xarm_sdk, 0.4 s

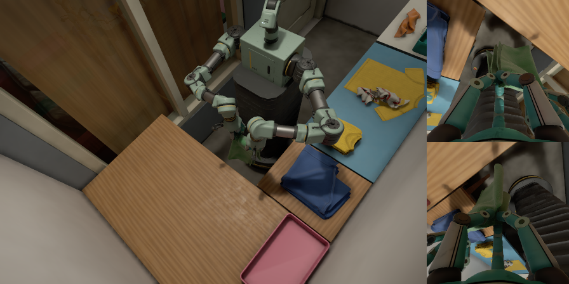R 454 111 1021, -1 12 -99, -87 -49 -5, 8, tips 0 -15 146, 3 2 146, -14 8 145. L 459 234 1021, 0 -12 -99, 87 -48 5, 6, tips 0 4 143, -5 -4 145, -21 -8 142. Base. Camera 881 599 2204, -24 -41 -88, -66 73 -16
right.set_servo_cartesian([453.5, 110.8, 1021.5, -176.8, 6.2, -60.4])
right.set_gripper_position(46)
right.move_thumb(0.0, -15.4, 145.5)
right.move_index(3.2, 2.3, 146.4)
right.move_middle(-14.1, 8.3, 145.1)
left.set_servo_cartesian([459.0, 233.8, 1021.4, 176.9, 5.9, 60.7])
left.set_gripper_position(36)
left.move_thumb(0.0, 4.2, 143.3)
left.move_index(-5.2, -3.7, 144.7)
left.move_middle(-21.0, -8.0, 142.0)
base.move(0.0, 0.0, 0.0)

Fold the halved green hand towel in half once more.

right.set_servo_cartesian([453.8, 110.7, 975.2, -176.8, 6.3, -60.4])
right.set_gripper_position(145)
right.move_thumb(0.0, 9.8, 130.3)
right.move_index(-28.0, -16.1, 115.5)
right.move_middle(15.0, -8.9, 122.3)
left.set_servo_cartesian([458.6, 234.3, 975.0, 176.8, 5.9, 60.7])
left.set_gripper_position(124)
left.move_thumb(0.0, -15.7, 129.4)
left.move_index(-30.0, 17.6, 116.2)
left.move_middle(4.1, 1.9, 129.0)
